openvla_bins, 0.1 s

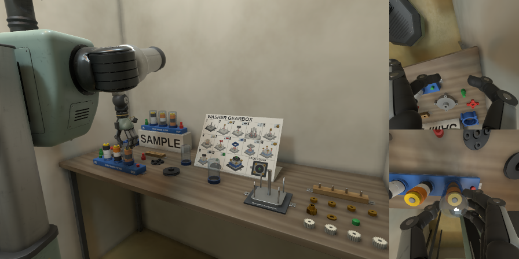R -353 82 1171, 7 97 22, 91 3 -42, 48, tips 0 -34 145, 23 25 146, 0 32 147, -23 21 145. L -736 45 1265, 3 98 22, -61 -16 78, 48, tips 0 34 129, 23 -101 131, 0 -32 131, -23 -100 131. Base. Camera 1291, -3 -97 -22

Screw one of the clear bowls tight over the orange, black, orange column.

127 128 127 130 161 136 66 128 128 128 128 128 128 128 128 128 128 128 128 128 128 128 128 128 128 98 128 128 128 128 128 128 128 128 128 128 128 128 128 128 128
